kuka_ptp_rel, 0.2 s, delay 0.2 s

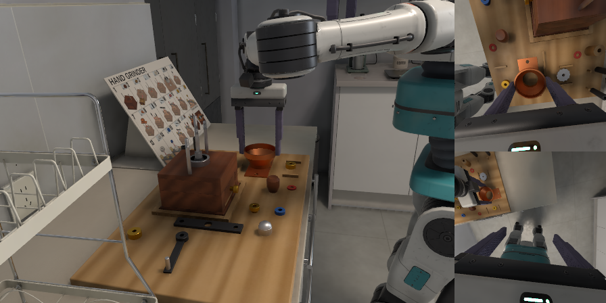R joints 128 13 -84 99 -51 97 -90, 305 7 347, 0 0 -100, 0 -100 0, 128. L joints 85 62 -92 116 85 -85 -14, 404 272 70, 0 0 -100, 93 36 0, 82. Torso joints 394. Base. Camera -36 998 415, 56 -74 -38, -81 -58 -5

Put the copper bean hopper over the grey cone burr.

R: PTP_REL {A1 0.01, A2 -0.06, A3 0.00, A4 -0.03, A5 0.00, A6 0.00, A7 0.02}
L: PTP_REL {A1 3.80, A2 1.32, A3 0.01, A4 -0.12, A5 3.11, A6 -2.20, A7 -1.58}
L: GRIP(71.5)
